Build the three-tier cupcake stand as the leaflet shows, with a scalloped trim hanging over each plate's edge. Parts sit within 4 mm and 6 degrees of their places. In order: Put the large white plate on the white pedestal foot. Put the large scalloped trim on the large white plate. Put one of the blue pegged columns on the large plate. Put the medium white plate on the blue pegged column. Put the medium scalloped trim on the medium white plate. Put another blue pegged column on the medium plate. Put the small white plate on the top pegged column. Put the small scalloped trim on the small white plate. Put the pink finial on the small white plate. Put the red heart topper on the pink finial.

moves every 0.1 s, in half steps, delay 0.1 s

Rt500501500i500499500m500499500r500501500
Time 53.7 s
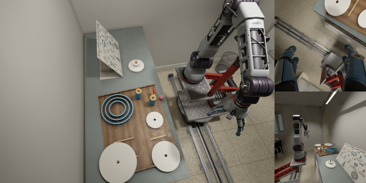C560 R610679311499598480432514572126t518426647i518574647m482574647r482426647e613594414

Rt500501499i500499499m500498499r500501499
Rt500515504
Rt500528507i500498499m500497500r500502499
Rt500528506i500496500r500504500
Rt500529503i500495501r500505501
Rt500530499i500495500r500506500
Rt500529497i500497500m500499500r500506500
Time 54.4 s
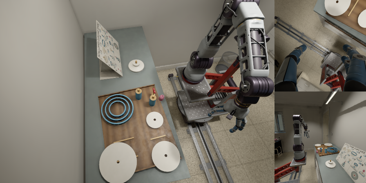C560 R610679311499598480432514572096t518457653i518569646m482570647r482431646e613594414

Rt500529494r500505500
Rt500529490r500504500
Rt500524489
Rt500517488
Rt500511488
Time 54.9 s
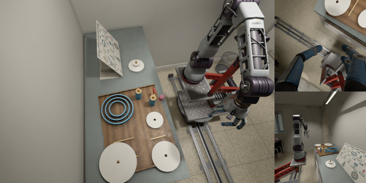C560 R610679311499598480432514572047t518503644i518566646m482569647r482438646e613594414

Rt500508489
R487502504
R466504513500502500500
R439508522503506500500
R417510529503508500500
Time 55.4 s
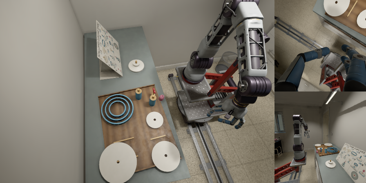C560 R607680312499598480432514572034t518516629i518566646m482569647r482439646e613594415

R404512533503510500500
R399512538503510500500
R397514537504510502500
R399514538504508502500
R400514537504508502500
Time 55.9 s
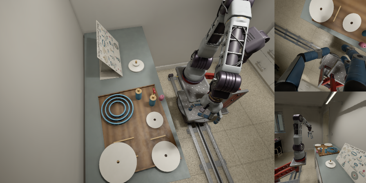C560 R583683321498598482438513578034t518516629i518566646m482569647r482439646e610594418

R397514537504510502500
R397514537504510502500
R397514537504510502500
R399514536504512502500
R399514536504512502500
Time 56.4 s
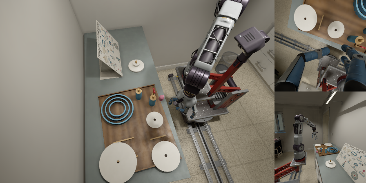C560 R560686329497599485444510582034t518516629i518566646m482569647r482439646e605594415

R397514537504512502500
R397514537504512502500
R399514536504512502500
R400514537504510502500
R397514537504510502500
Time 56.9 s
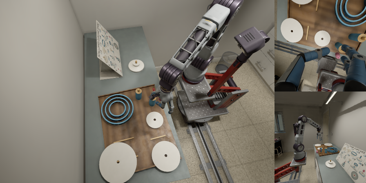C560 R531690340496599489454507588034t518516629i518566646m482569647r482439646e595596410

R397514537504512502500
R397514537506512500500
R399514536506510500500
R399514536503508500500
R399514538503508500500
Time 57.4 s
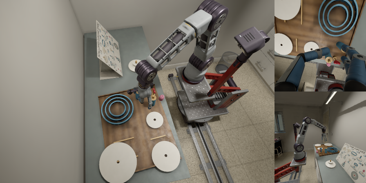C560 R504693349495600494463504593034t518516629i518566646m482569647r482439646e580602405

R397514537503508500500
R397516537504506502500
R397514537501506501500
R399514538501506501500
R401514536501506501500
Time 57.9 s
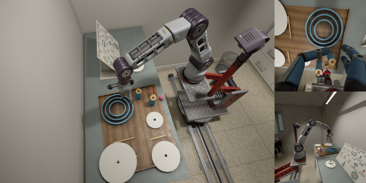C560 R478697359496600496468502595034t518516629i518566646m482569647r482439646e562610403

R406514534503506500500
R420512529503506500500
R440508521
R466504510
R486502505
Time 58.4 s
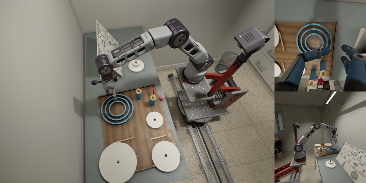C560 R458700366496600498473501596034t518516629i518566646m482569647r482439646e545622402

hold
hold
hold
B500503501
B500511504
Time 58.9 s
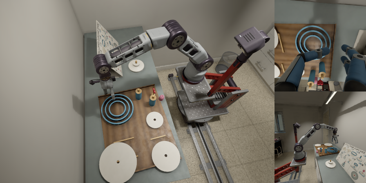C560 R455700367495600498473501596034t518516629i518566646m482569647r482439646e544624402

B500522509
B500533514
B500543518
B501552521
B503559524
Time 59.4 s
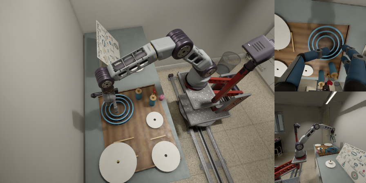C560 R461700343495600498469501595034t518516629i518566646m482569647r482439646e548623385

B504565527
B504569529
B506571530
B508571529
B509569529
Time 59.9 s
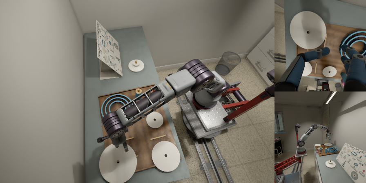C560 R475700293496600498460500592034t518516629i518566646m482569647r482439646e559623339

B510566527
B511560525
B511553522
B509544520
B508535516
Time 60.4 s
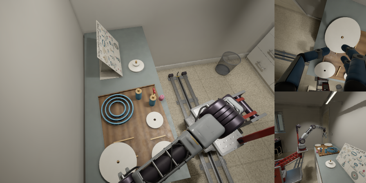C560 R493700237496600497451500587034t518516629i518566646m482569647r482439646e571623295

B506525511
B504514506
hold
hold
hold
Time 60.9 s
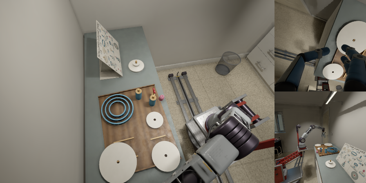C560 R498700222496600497449500586034t518516629i518566646m482569647r482439646e575624279

hold
hold
R494504511496500507500t500499502
R487510524491502514500
R481514538487504524500
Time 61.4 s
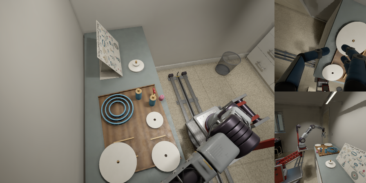C560 R497701223493600495449501586034t518515630i518566646m482569647r482439646e576623280

R475520543482504531500
R473520550481504535500
R472522552481504535500
R466526560482504534500
R460530568485506531500
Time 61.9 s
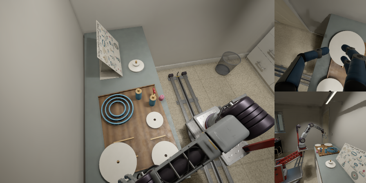C560 R490706234467592481452501588035t518515631i518566646m482569647r482439646e584612291

R453536581489506524500
R447538586497506514500
R441540589503508503500
R443538585509508492500
R449532577512508480500
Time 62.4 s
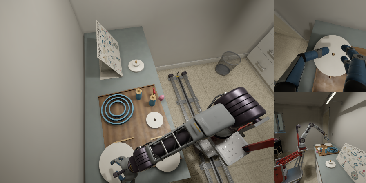C560 R476715255454586479457499590035t518515631i518566646m482569647r482439646e580612299

R454528565513506471500
R459524553514506465500
R463522546514506462500
R466520543514506462500
R466520546514506465500
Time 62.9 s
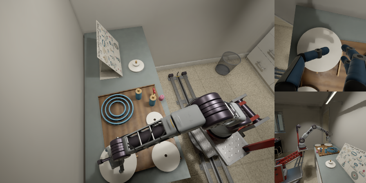C560 R467721269476597490461499592035t518515631i518566646m482569647r482439646e564623301

R463522551512504469500
R465528553509504475500
R474540539506504486500
R485548519503502494500
R494548508
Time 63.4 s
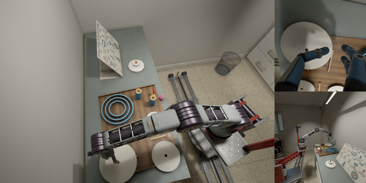C560 R459729282500600500465500594035t518515631i518566646m482569647r482439646e548642303

R497542503
R500526500
hold
hold
hold
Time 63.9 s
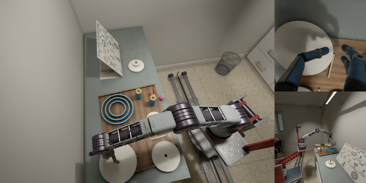C560 R458737283500600500465500594035t518515631i518566646m482569647r482439646e546646303

R506518497501500501500
R509534495503500503500
R509540495
R503530500501500501500
R500520508
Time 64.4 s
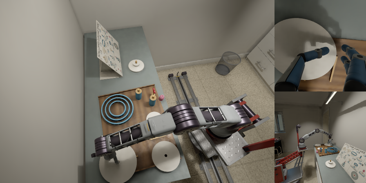C560 R459743282499600501465498594035t518515631i518566646m482569647r482439646e546646302

R497512514
R494506520
R495502521
R495506521r500505501
R495510518
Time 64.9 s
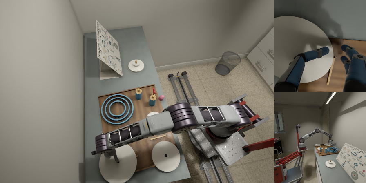C560 R459745286499600501465498594035t518515631i518566646m482569647r482435645e545647303

R497510511
R498508507r500506502
hold
hold
Ri500496501m500498500
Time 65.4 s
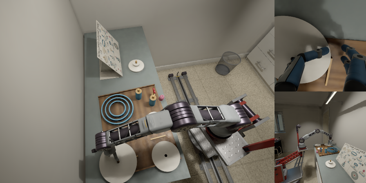C560 R458746288499600500465499594035t518515631i518566646m482569647r482429644e544648305

Ri500493502m500493502
Ri500493502m500493502r500506502
Ri500493502m500493502
Ri500492501m500494501
Ri500493501r500506502
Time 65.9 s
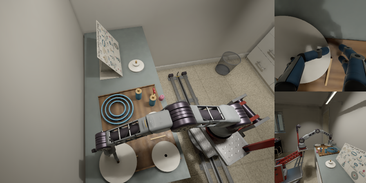C560 R458746288499600500465499594028t518515631i518558649m482562649r482428643e544648305

Ri500494500m500496500
Ri500495500m500497500r500504501
Rm500497500
Ri500496500m500497500
Rm500497500
Ri500497500m500497500
R500500500m500497500r500503501
R500486500i500498499
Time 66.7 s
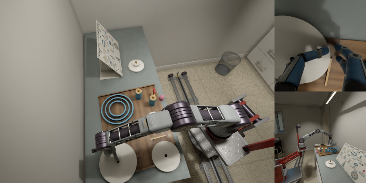C560 R458746288499600501465499594017t518515631i518548649m482554649r482427643e544648305

R500468500m500498500
R501456499i500498499m500498500
R501460499i500498500
R500476500i500497500m500498500
Ri500497499m500498499
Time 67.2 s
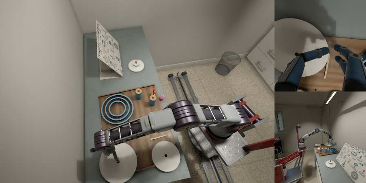C560 R458738288498600501465498594014t518515631i518545648m482551649r482430644e546645305

R500498500i500498499
Rm500498499
R500500500i500499499m500498499
Rm500497500
Rm500497500
R499502501m500497499
Rm500498499
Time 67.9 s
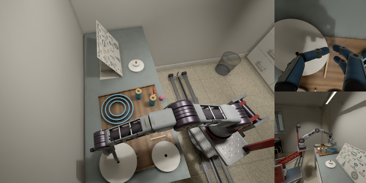C560 R458737288499600502465498594010t518515631i518541646m482547647r482430644e546644305

Rt500501499
hold
hold
Ri500507500m500507500r500506502
hold
Ri500507500m500507500r500506502
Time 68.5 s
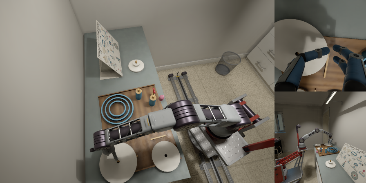C560 R458737288499600502465498594012t518516630i518544646m482547647r482432644e546645305

Ri500507500m500506500r500505502
Ri500507499r500504501
Ri500506500m500504500r500503501
Ri500505500m500504500
hold
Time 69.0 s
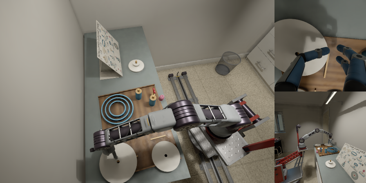C560 R458737288499600502465498594023t518516630i518554646m482556647r482439647e546645305

Ri500503500m500503500
Ri500503500m500503500
Ri500503500
Ri500503500m500502500
Rm500502500
Ri500502500m500502500
Ri500502500m500502500
R500498500i500502500m500502500
Ri500502500m500502500
Ri500502500m500502500
Rt500500501i500502500m500502500
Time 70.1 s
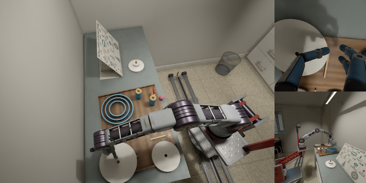C560 R458737288499600502465498594029t518516630i518561647m482562647r482439647e546645305

Ri500502500m500502500
R500504494500496500500i500502500m500502500
R500510486500490500500i500502500m500502500
R499516476501484499500t500499500i500502500m500502500
R499518470501480499500i500502500m500502500
R499520470500480500500m500502500
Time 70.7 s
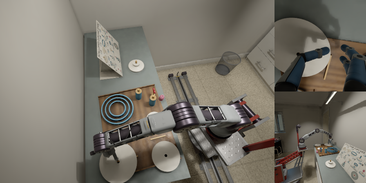C560 R458739286499600502459498591033t518515631i518564647m482566647r482439647e546646303

R499520479500486500500m500502500
R499522487500492500500m500502500
R500522494
R502516493
R502508487
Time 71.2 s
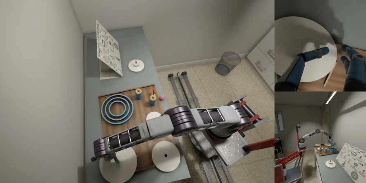C560 R458745281499600502450498586035t518515631i518566647m482569647r482439647e544649301

R503506483
R505510485
R503510489
hold
hold
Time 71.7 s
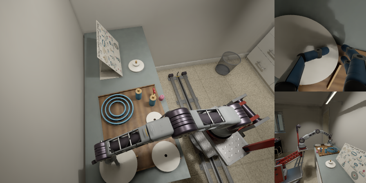C560 R458747277499600502450498586035t518515631i518566647m482569647r482439647e544651299

hold
Ri500493502m500496501r500499500
Rm500493502
Ri500493501m500493502
Ri500492501m500494501r500499499
Ri500492501m500495501
